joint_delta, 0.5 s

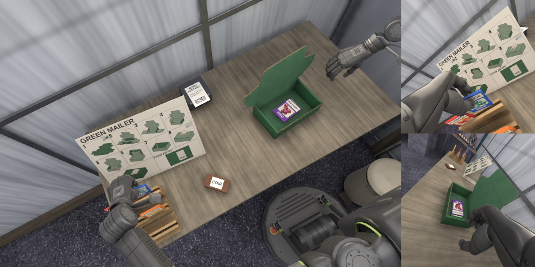R joints 80 57 -78 89 114 -64 -49, 490 -228 168, 1 7 -100, 27 96 7, 42, tips 15 19 125, 21 75 125, 4 75 125, -12 76 121, -27 78 109. L joints 93 89 -87 71 103 -55 -22, 444 649 221, 11 0 -99, -99 -1 -11, 5, tips 15 -33 125, 24 -52 125, 6 -54 125, -10 -41 66, -21 -39 59. Torso joints 342. Base. Camera 178 430 1008, 39 -8 -92, -44 -89 -11

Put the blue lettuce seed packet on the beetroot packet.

R500500500500500500501501t500500500i500500500m500500500r500500500l500500500 L547478564475452397519495t502485496i499504497m500507497r500500494l501499495 B500500500
